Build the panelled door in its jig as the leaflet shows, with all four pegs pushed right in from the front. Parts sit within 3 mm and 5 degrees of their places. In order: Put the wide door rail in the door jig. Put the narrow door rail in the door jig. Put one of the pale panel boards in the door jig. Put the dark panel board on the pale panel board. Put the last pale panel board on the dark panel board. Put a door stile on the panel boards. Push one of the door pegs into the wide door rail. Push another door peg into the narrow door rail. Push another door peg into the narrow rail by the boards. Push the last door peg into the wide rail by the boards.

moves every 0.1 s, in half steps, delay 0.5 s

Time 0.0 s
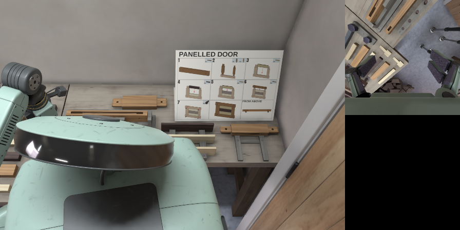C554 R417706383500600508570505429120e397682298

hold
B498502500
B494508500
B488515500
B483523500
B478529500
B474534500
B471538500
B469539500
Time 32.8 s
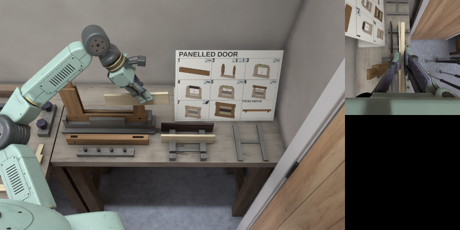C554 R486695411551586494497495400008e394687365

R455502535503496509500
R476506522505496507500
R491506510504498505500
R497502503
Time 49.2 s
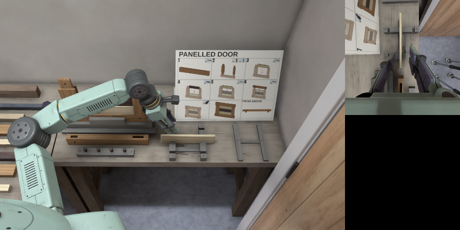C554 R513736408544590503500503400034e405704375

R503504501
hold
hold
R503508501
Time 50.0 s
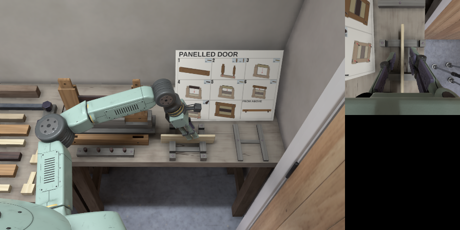C554 R529748410542591501501501400034e419708380

R511528502500500500466
R509516501
R506510500
hold
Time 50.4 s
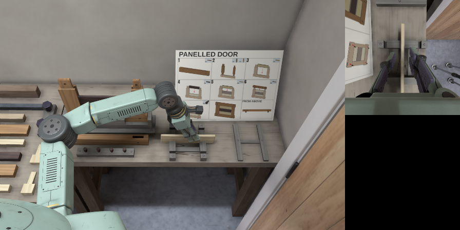C554 R531753410542591500501500400034e421710380

R500502500
hold
hold
hold
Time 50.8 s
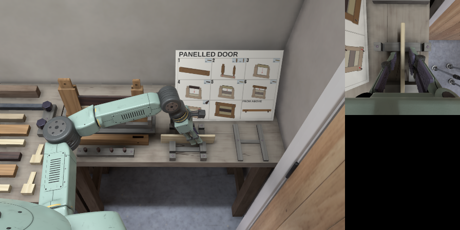C554 R534758410542591500501500400027e423713381

hold
R500488500
R500474500
R500462500
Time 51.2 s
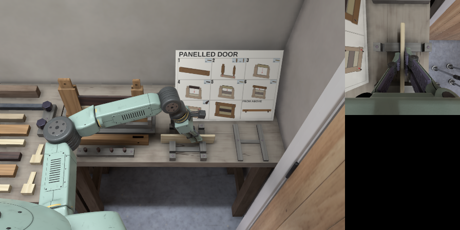C554 R534759410542591500501500400008e423713381

R497456499
R486450503499502496500
R472446506497502492500e477496496
R455434510497502492500
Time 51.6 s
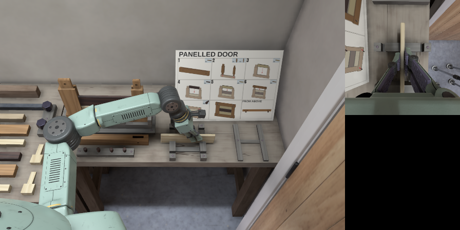C554 R534757410542591500501500400008e423713381

R441424509498502494500
R436414506498502494500
R436412504
R437412502499500498500
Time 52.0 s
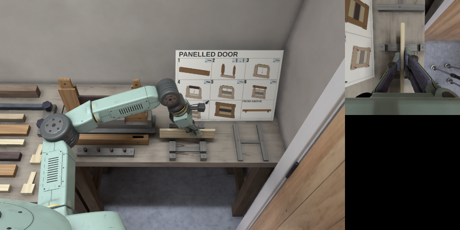C554 R532748411544590499500499400008e422709381

R436410500499500498500
R436412500
R434414501499500498500
R432416501
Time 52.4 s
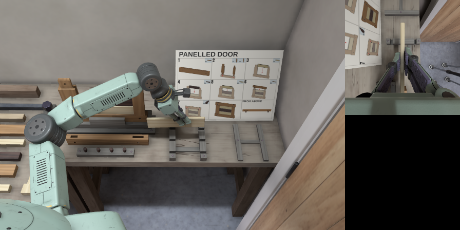C554 R519731412548588498499498400008e413705378

R428418507
R422426514499500503500
R414434521
R411448530501500504500
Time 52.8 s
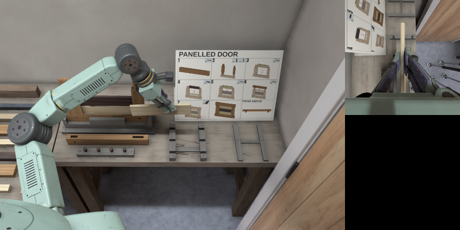C554 R506712412550587498499498400008e405698374

R406458541501500504500
R406474547502500506500
R410486550503500508500
R420494548503498508500
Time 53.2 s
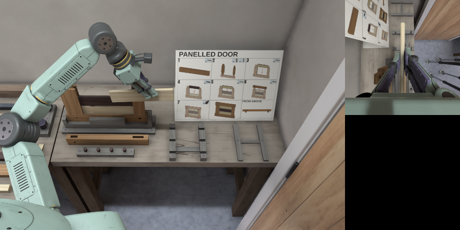C554 R490695414550587497499497400008e399690369

R432500542503498508500
R455508529503498508500
R475510520501498508500
R490506508
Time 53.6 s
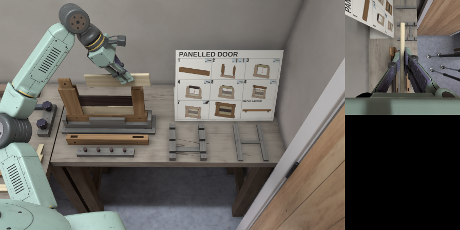C554 R470687423547588498499498400008e396686366

hold
hold
hold
R498506501502498499500
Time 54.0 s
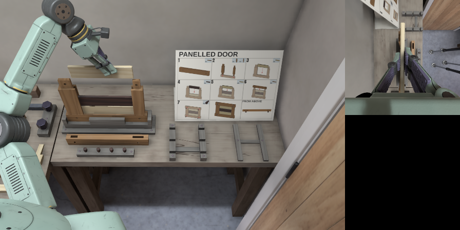C554 R457687430543590500500500400008e396683365

R497514499504498499500
R497524499e478512491
R500534500e479506489
R500544500e480512492
R500548500e478526493
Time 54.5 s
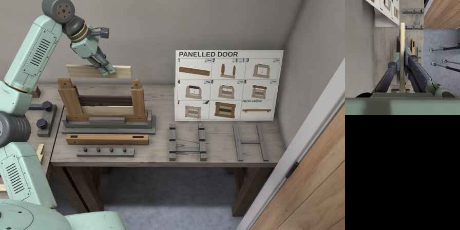C554 R456688431542591500500500400008e396683365

R498542501e482526496
R500534500
R500538500
R500548500
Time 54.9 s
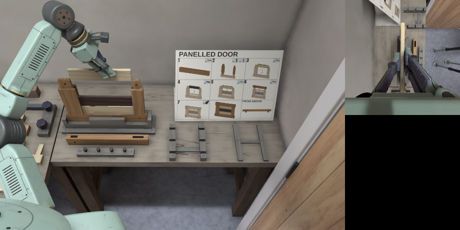C554 R456693431542591502501501400008e392685363

R498546501
R500538500
R500526500
R500516500
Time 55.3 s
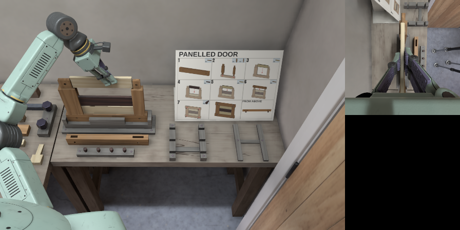C554 R456702431542591502501501400008e388690362

hold
hold
hold
R500502500500500500510
